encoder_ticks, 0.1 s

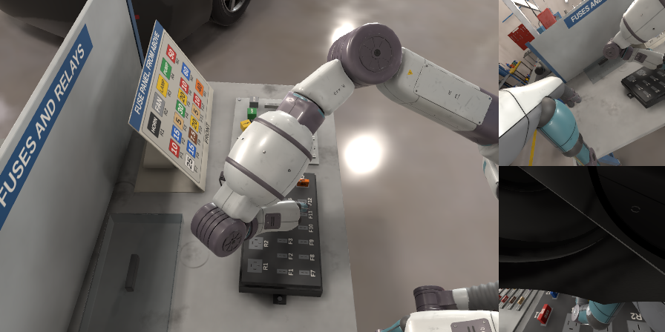R joints 153 11 -134 83 137 -115 -108, 677 -155 73, -5 -71 -70, -100 9 -2, 15, tips 24 33 133, 26 83 136, 9 54 93. L joints 150 70 -66 136 -85 101 -114, 501 247 288, 0 0 -100, -100 0 0, 119, tips 22 14 152, 30 -130 154, 6 -130 154. Torso joints 279. Camera 740 411 905, 1 -63 -77, -100 -4 1
3794,2176,524,2988,3607,740,818,15,24,33,133,26,83,136,9,54,93,3760,2841,1293,3595,1086,3200,750,119,22,14,152,30,-130,154,6,-130,154,279

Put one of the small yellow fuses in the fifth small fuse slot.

3789,2175,524,2987,3606,743,819,15,24,33,133,26,83,136,9,54,93,3760,2841,1293,3595,1086,3200,750,119,22,14,152,30,-130,154,6,-130,154,279
